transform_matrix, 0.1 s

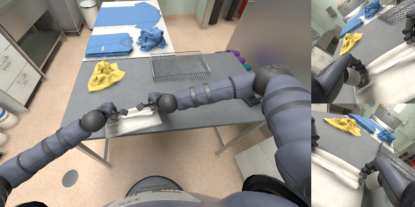R 511 -27 866, 7 14 -99, 98 15 9, 6, tips 15 36 124, 21 58 126, 4 58 126, -13 58 121, -28 60 109. L 475 159 866, 10 -11 -99, -99 -15 -8, 7, tips 15 -36 124, 21 -57 125, 4 -58 125, -12 -58 122, -28 -60 109. Base. Head -6 54. Camera 123 -7 1441, 58 -6 -81, -10 -99 0
right matrix: -0.161 0.985 0.065 0.511 0.979 0.151 0.136 -0.027 0.124 0.086 -0.989 0.866; gripper: 0.006; thumb: 0.015 0.036 0.124; index: 0.021 0.058 0.126; middle: 0.004 0.058 0.126; ring: -0.013 0.058 0.121; little: -0.028 0.060 0.109
left matrix: 0.137 -0.985 0.101 0.475 -0.983 -0.148 -0.109 0.159 0.122 -0.084 -0.989 0.866; gripper: 0.007; thumb: 0.015 -0.036 0.124; index: 0.021 -0.057 0.125; middle: 0.004 -0.058 0.125; ring: -0.012 -0.058 0.122; little: -0.028 -0.060 0.109
base: 0.000 0.000 0.000
head: -0.102 0.948

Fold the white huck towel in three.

right matrix: -0.161 0.985 0.065 0.511 0.979 0.151 0.136 -0.027 0.125 0.086 -0.989 0.862; gripper: 0.007; index: 0.021 0.058 0.125
left matrix: 0.137 -0.985 0.102 0.475 -0.983 -0.148 -0.109 0.159 0.123 -0.085 -0.989 0.862; thumb: 0.015 -0.035 0.124; index: 0.021 -0.058 0.125; ring: -0.013 -0.058 0.122
head: -0.105 0.947
